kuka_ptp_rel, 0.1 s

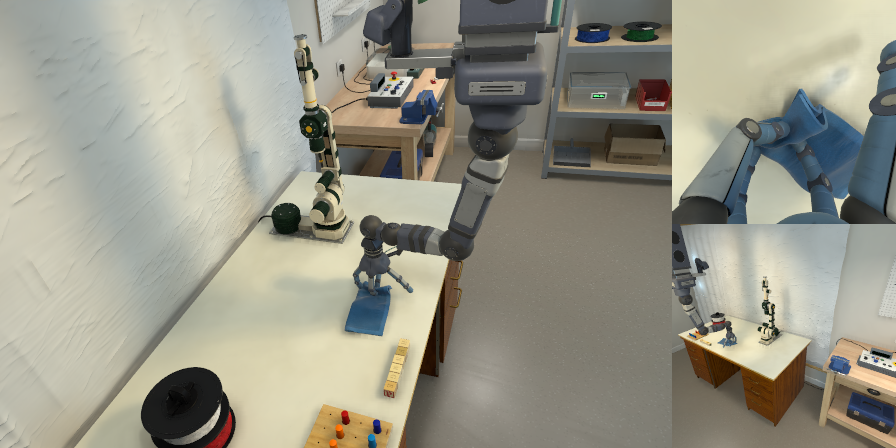R joints 15 7 88 2 -94 -103, 329 -87 803, 0 0 -100, 7 100 0, 6, tips 0 -2 142, 114 0 129, 0 20 147, -56 0 147. Torso joints 634. Base. Camera 4 1033 1894, 30 -76 -57, -95 -28 -12

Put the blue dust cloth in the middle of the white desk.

PTP_REL {A1 -0.02, A2 0.00, A3 0.00, A4 0.05, A5 0.00, A6 -0.04}
GRIP(0.0)
SET_thumb({thumb_x 0.0, thumb_y -5.5, thumb_z 2.3})
SET_middle({middle_x 0.4, middle_y 5.3, middle_z 1.4})
